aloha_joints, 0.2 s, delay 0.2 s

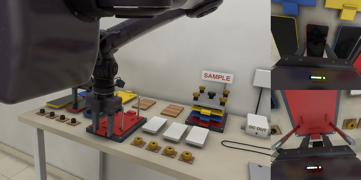R joints 96 7 -118 111 -62 -4 11, 327 2 26, -1 0 -100, 1 -100 0, 43. L joints 99 41 -125 94 -60 4 -37, 492 235 23, 0 0 -100, 1 -100 0, 65. Torso joints 743. Base. Camera -201 -371 354, 86 43 -28, 46 -89 6
[1.723, 0.711, -2.184, 1.642, -1.047, 0.075, -0.649, 0.59, 1.673, 0.130, -2.063, 1.943, -1.088, -0.066, 0.191, 0.39, 0.743, 0.000, 0.000, 0.000]

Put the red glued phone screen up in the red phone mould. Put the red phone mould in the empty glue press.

[1.733, 0.714, -2.180, 1.649, -1.057, 0.080, -0.646, 0.50, 1.681, 0.130, -2.054, 1.951, -1.094, -0.062, 0.199, 0.40, 0.743, 0.000, 0.000, 0.000]
